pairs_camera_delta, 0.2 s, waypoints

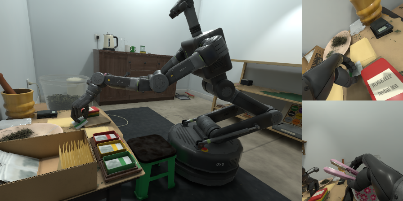R -344 -144 1190, -24 48 -84, -74 -65 -15, 35, tips 12 21 124, 24 71 125, 6 70 125, -10 41 61, -22 40 55. L -360 96 833, -4 95 31, 75 -17 63, 18, tips 15 -30 125, 24 -63 125, 6 -62 126, -10 -40 66, -21 -39 60. Base. Camera 379, 8 -96 -28

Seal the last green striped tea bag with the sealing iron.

R: position x=+0 y=+0 z=+0 grip=-15 thumb thumb_x=+1 thumb_y=+5 thumb_z=+0 index index_x=-1 index_y=-2 index_z=+0 middle middle_x=+0 middle_y=+0 middle_z=+0 ring ring_x=+0 ring_y=+0 ring_z=+0 little little_x=+0 little_y=+0 little_z=+1 | L: position x=-2 y=+0 z=-2 rotation rx=-1.2 ry=-0.5 rz=+1.5 grip=-9 thumb thumb_x=+0 thumb_y=-7 thumb_z=-1 index index_x=+0 index_y=+4 index_z=+0 middle middle_x=+0 middle_y=+4 middle_z=-1 ring ring_x=+0 ring_y=+0 ring_z=+0 little little_x=+0 little_y=+0 little_z=+0 | base forward=+0 left=+0 turn_left=+0.0
